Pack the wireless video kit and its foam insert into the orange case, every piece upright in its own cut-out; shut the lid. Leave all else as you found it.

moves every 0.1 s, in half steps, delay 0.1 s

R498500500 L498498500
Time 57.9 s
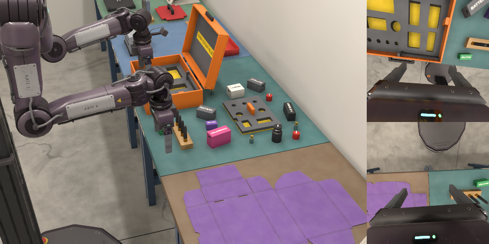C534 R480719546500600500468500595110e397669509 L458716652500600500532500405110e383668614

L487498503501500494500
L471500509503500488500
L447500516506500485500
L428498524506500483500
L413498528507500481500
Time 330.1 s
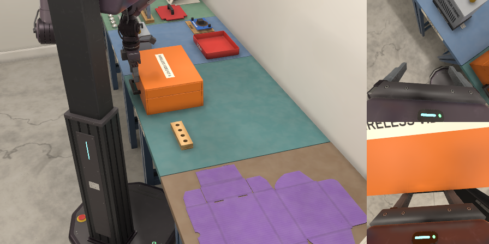C534 R444734678500600500527500404080e506624686 L382716740514594531591500459110e377665641

hold
R503518497
R503510497
R503502497500498500518
R503500497
R503498497
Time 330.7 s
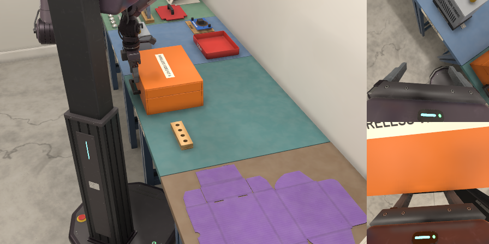C534 R444734678500600500527500404080e506624686 L382716741514594531591500459110e377665641

hold
hold
hold
hold
hold
hold
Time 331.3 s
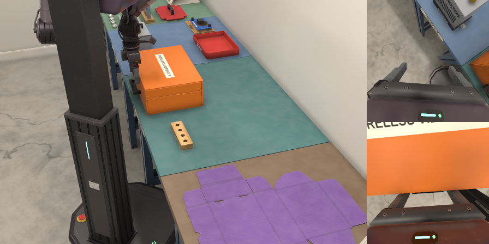C534 R444734678500600500528500404098e506624686 L382716741514594531591500459110e378665641

R502484499
R500466498
R502450499
R503438497
R504426499
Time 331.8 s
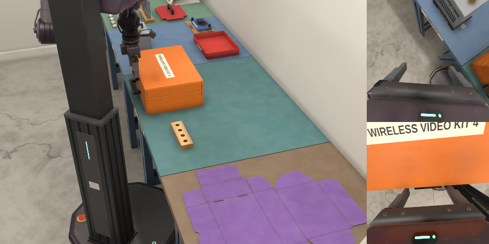C534 R444724678500600500528500404098e509619687 L382716741514594531591500459110e377665641

R508422500e516450510
R508432500
R508444500
R506460499
R505474497
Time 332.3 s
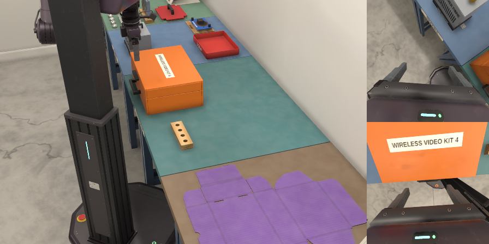C534 R446707678500600500528500404098e513609688 L382716741514594531591500459110e378665641

R503488497
hold
hold
hold
hold
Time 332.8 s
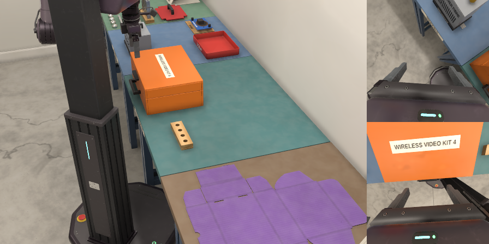C534 R446705678500600500528500404098e513608688 L382716741514594531591500459110e378665641

R501500496
hold
hold
hold
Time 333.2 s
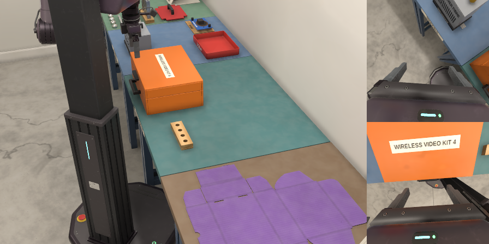C534 R446705678500600500528500404098e513608688 L382716741514594531591500459110e378665641

hold
hold
hold
hold
hold
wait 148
done
